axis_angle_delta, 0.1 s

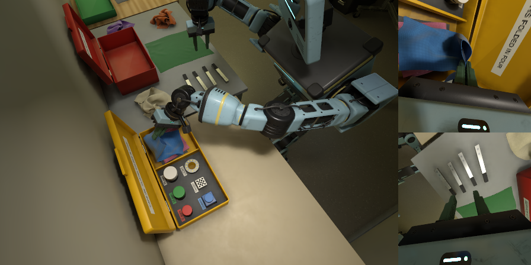R 418 -317 1002, -1 1 -100, 97 -26 -1, 40. L 771 -27 932, 68 3 -73, 73 -1 68, 2. Base. Camera 769 409 1651, -19 -45 -87, -89 46 -5

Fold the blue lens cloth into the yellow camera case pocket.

right position: 0.0 0.0 0.0
left position: -1.3 -0.1 -0.3; rotation: -0.21 0.98 -0.01 2.5; gripper: 0.0
base: 0.0 0.0 0.0
